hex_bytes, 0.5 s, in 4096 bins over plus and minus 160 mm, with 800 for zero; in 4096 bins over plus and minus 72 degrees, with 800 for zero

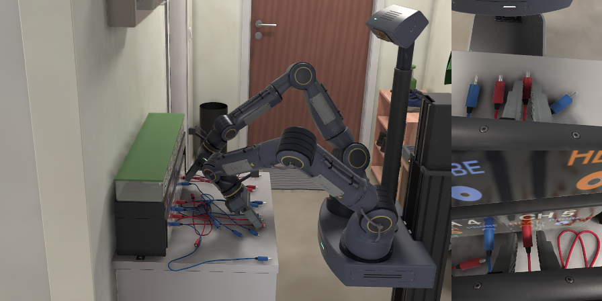R -119 813 1880, -57 82 2, 4 1 100, 25. L 109 842 1588, 58 82 -3, -5 0 -100, 11. Base. Camera 858, 1 36 93, 100 -1 0

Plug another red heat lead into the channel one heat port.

77963D5458ED7FC6AEC6D8948845E89387F763FFFF800800800
